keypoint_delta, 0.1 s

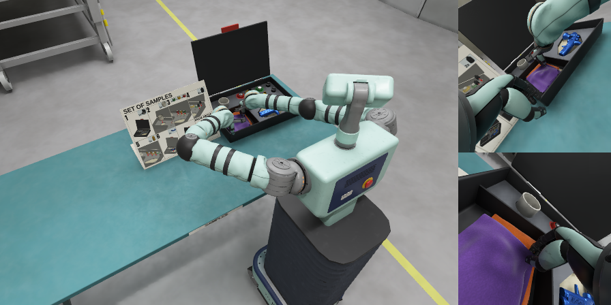R 69 1146 1290, -4 100 0, -25 0 97, 1, tips 13 33 103, 17 47 104, 4 47 104. L 14 1043 1063, 26 96 -1, 16 -6 -98, 16, tips 13 -25 104, 18 -54 105, 3 -54 105. Base. Camera 1180, 0 75 66, 100 0 0

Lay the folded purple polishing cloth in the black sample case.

R499499501497501508499501499t501507497i500495498m500498499 L500500500499500504500500495t500500500i500500500m500500500 B500500500
